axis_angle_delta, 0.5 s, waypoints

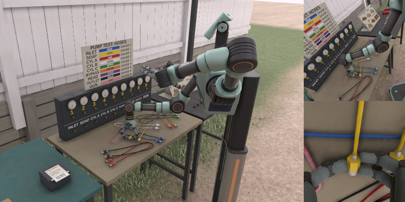R 535 -176 2, -3 20 -98, -98 19 7, 14, tips 0 -18 129, 12 15 130, -12 12 130. L 352 100 553, 4 -94 -34, -91 11 -40, 126, tips 0 102 126, 12 -103 129, -12 -103 129. Base. Camera 389 1317 981, 0 -91 -42, -100 -2 3

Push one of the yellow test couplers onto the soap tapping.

right position: -0.2 0.0 0.0; gripper: 0.1; thumb: 0.0 0.4 -0.2; index: 0.0 -0.4 -0.2; middle: 0.0 -0.4 -0.2
left position: 0.0 0.0 0.0; rotation: 0.22 -0.95 -0.21 0.6; thumb: 0.0 0.0 0.0; index: 0.0 0.0 0.0; middle: 0.0 0.0 0.0
base: 0.0 -0.1 0.0
